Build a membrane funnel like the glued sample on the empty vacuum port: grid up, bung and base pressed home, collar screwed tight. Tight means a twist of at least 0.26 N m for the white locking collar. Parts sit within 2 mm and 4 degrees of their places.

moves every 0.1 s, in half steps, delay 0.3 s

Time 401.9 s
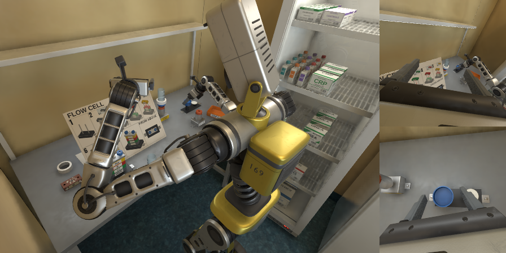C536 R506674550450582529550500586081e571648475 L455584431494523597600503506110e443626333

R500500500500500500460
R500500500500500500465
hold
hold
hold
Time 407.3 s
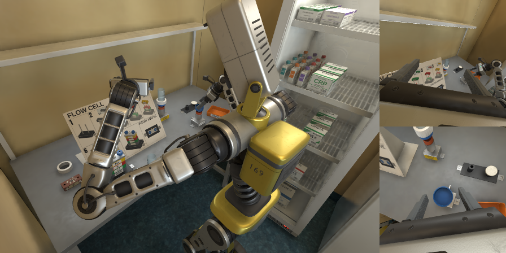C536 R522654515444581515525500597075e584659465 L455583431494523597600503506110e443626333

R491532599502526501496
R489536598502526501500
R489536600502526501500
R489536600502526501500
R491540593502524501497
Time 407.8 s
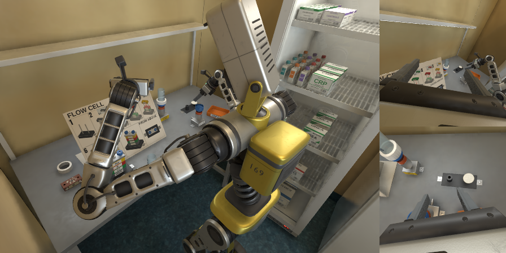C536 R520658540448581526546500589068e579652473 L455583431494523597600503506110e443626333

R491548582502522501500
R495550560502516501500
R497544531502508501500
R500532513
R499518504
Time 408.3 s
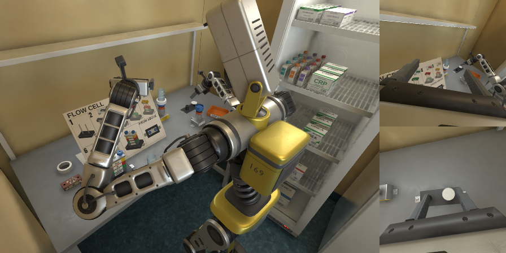C536 R517670563454581536563501578065e573642480 L455584431494523597600503506110e443626333

R500510500
hold
hold
R500500500500502500500
hold
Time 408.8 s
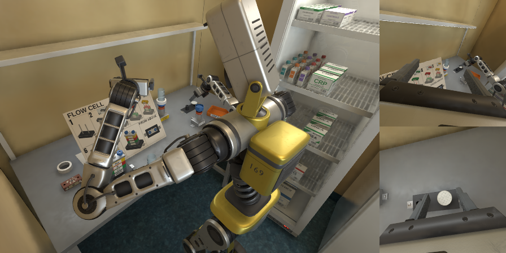C536 R517675565454581537563500577065e573642480 L455583431494523597600503506110e443626333

hold
R500514500
R500528500
R498530499
R500524500
R500512500
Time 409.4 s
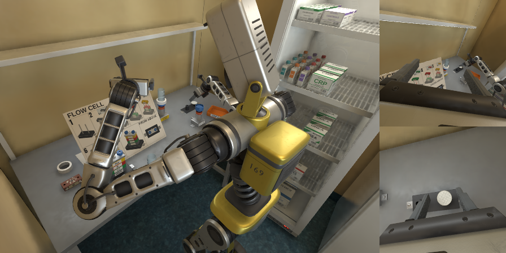C536 R517677565455581538564500577065e572643480 L455583431494523597600503506110e443626333

R501504498
hold
R500500500500500500472
hold
hold
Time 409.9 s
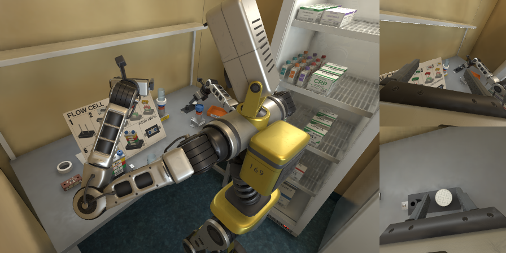C536 R517681565455581538564500577065e573644479 L455584431494523597600503506110e443626333

hold
hold
R500500500500500500494
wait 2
R500478500
R501452496500498500500e508496507
R502428484500494500500
R504418465500488500500
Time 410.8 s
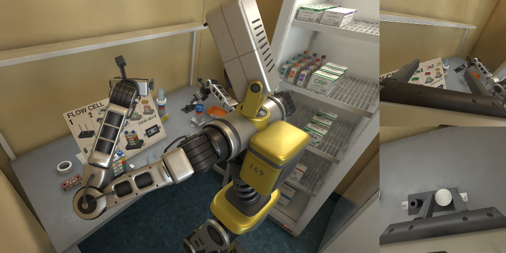C536 R517681565455581537564500577041e572643479 L455584431494523597600503506110e443626333

R504424442500482500500
R506436421498476499500
R506448408498470499500
R508456403498470499500
R508468398498472499500e523528477
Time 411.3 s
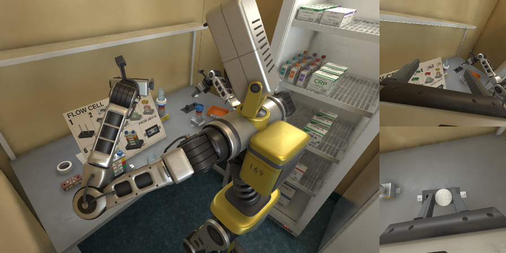C536 R518661555451581533556500583041e576647478 L455584431494523597600503506110e443626333

R509480395498474499500
R511492395498476499500
R508500403497480501500
R507504424497486501500
R504504448498490499500
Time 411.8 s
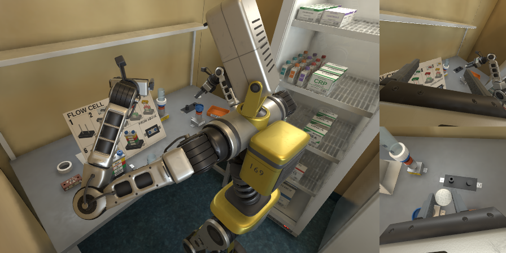C536 R521651528445581520533499594041e582655470 L455584431494523597600503506110e443626333

R501504473
hold
hold
hold
R502508501
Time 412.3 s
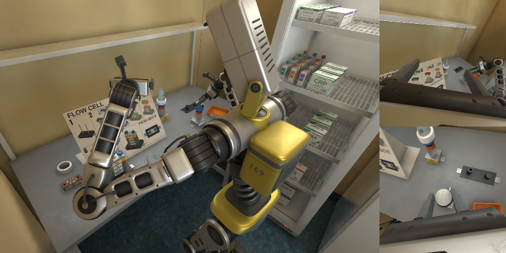C536 R522652513443581514524500597041e583659465 L455584431494523597600503506110e443626333

R502514501
R500516500
R500516500500500500519
hold
hold
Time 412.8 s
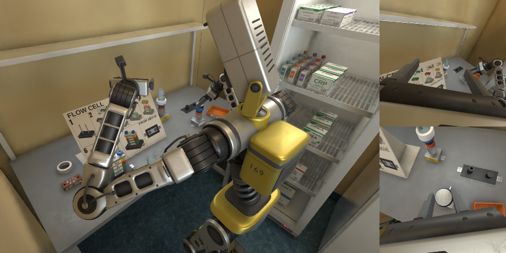C536 R522654513443581514524500597041e584660464 L455583431494523597600503506110e443626333

hold
hold
hold
R499480497
R495460492502498501500
R481448472502492501500
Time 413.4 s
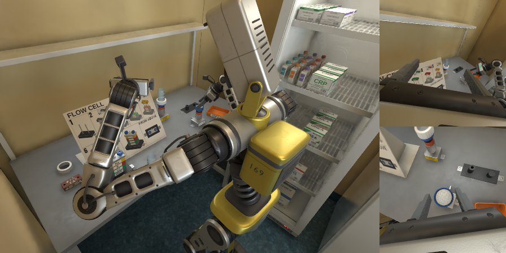C536 R522655513443581514524500597060e584661463 L455584431494523597600503506110e443626333

R466452447500486500503
R457474427498480499500e472496496
R450498416499476502500e477508481
R449512413499476502500e479514471
R447514412499476502500
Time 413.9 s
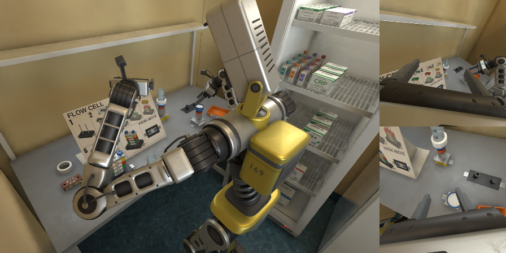C536 R516645502442581508514500599063e577658466 L455584431494523597600503506110e443626333

R448514410499476502500
R448516410500476500503
R449516413500476500500
R449514413497476501503
R449514413497476501500
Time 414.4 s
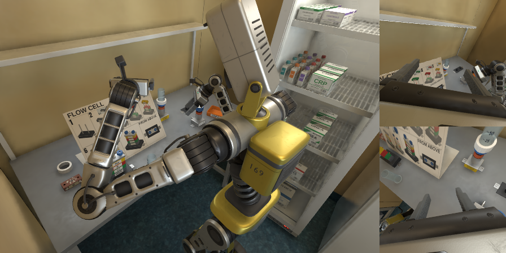C536 R501648478441580495491500600064e571661456 L455583431494523597600503506110e443626333

R449514413499476502500e480502473
R450514411499476502500e479500475
R450514411499476502500
R449516413499476502500
R451514414499476502504
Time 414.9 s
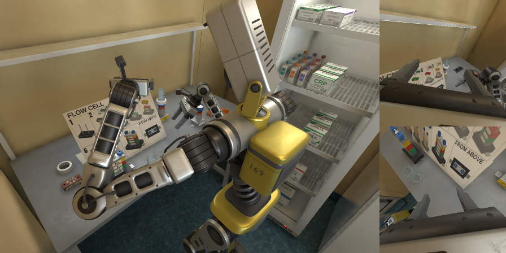C536 R487652453443580481468500595067e564662448 L455584431494523597600503506110e443626333

R451514414499476502500
R451514414500478500500
R454512417500478500500e472484494
R459512427499480502500e478484509
R470516448499486502500e487490501
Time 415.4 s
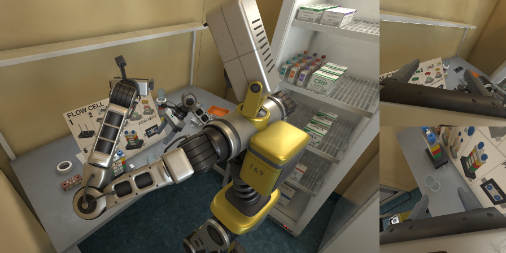C536 R473657429448579468448500585071e556660439 L455584431494523597600503506110e443626333

R482518468499492502500
R492514486
R499508497
hold
hold
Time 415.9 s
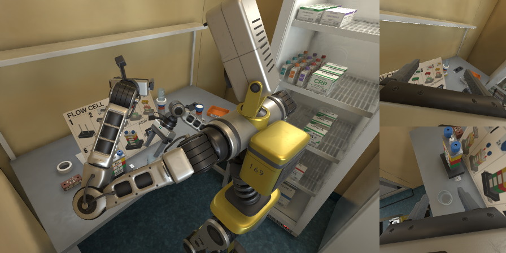C536 R466661416451579462438500579071e552658439 L455584431494523597600503506110e443626333

R500518500
R500536500
R500544500
R500542500
R500540500e515508512
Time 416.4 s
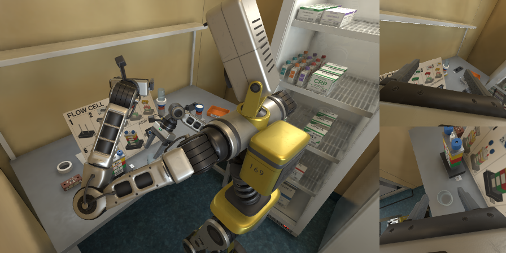C536 R466665416451579462438500579071e554659439 L455584431494523597600503506110e443626333

R499532502e512504515
R499520502
hold
hold
R502498501500498500463
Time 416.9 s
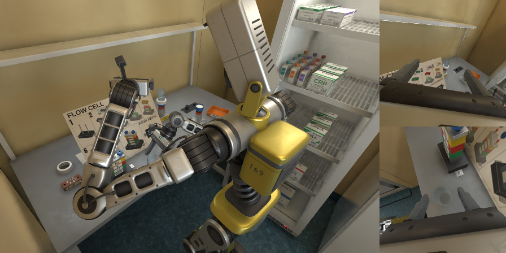C536 R466674416451579462438500579071e558661440 L455584431494523597600503506110e443626333

hold
hold
hold
hold
hold
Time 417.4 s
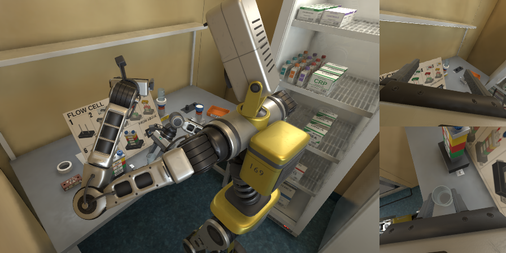C536 R466674416452579462438500578041e558661440 L455584431494523597600503506110e443626333

R499478502500500500490
R501452503500502500500
R508430514500504500500
R518418528500506500500
R530426552498510499500
R540444570499512497500e507492539
R548464584501514498500
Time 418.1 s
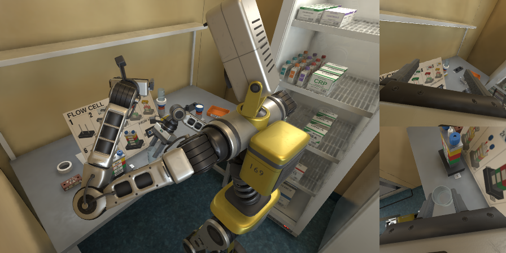C536 R468660419450578463440499580041e554659442 L455583431494523597600503506110e443626333

R552476590500516500500
R554480590500518500500
R554482590501518498500
R554482592501518498500
R554482592500518500500
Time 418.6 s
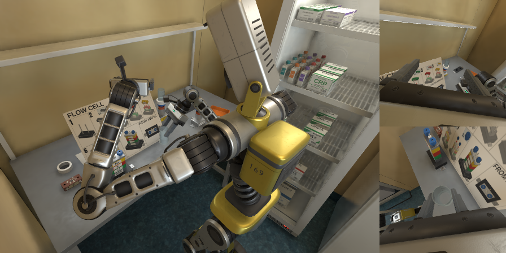C536 R481649442445578470452500588041e560659452 L455584431494523597600503506110e443626333

R552482590500518500500e536494541
R552482590500518500500e539490544
R554482592500518500500e551482557
R554482592500516500500e566472569
R554480592500518500500e573466567
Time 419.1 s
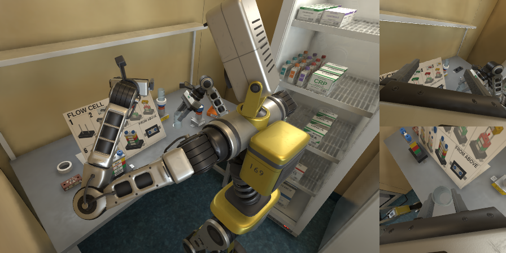C536 R496644467441579480468500595041e570658462 L455583431494523597600503506110e443626333

R554482590500520500500e568468553
R554488590500522500500e556478533
R554494592500522500500
R552500590500524500500
R549502582501526498500
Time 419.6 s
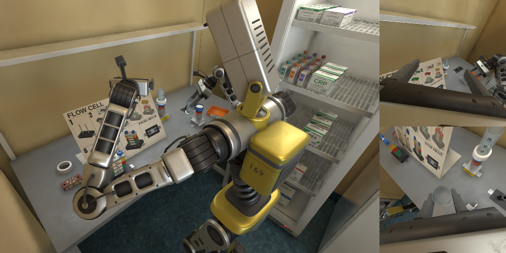C536 R511639492439579491486500599041e588650477 L455583431494523597600503506110e443626333

R539502563503520499500
R525502543502514501500
R511502521500508500500
R504500506
R500500500
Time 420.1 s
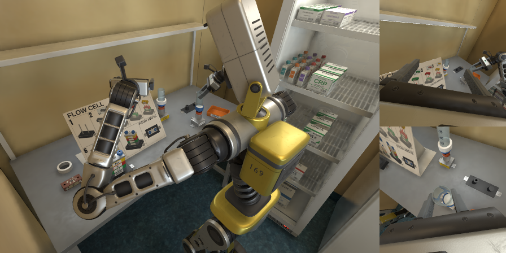C536 R522640512438579503505500600041e596648480 L455583431494523597600503506110e443626333

hold
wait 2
R500510500
R500522500
R500524500
R498516499500500500519
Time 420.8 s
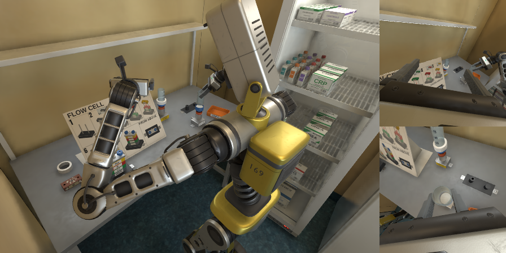C536 R523640513438579504506500600041e596648479 L455584431494523597600503506110e443626333

R498510499
R500504500
hold
hold
hold
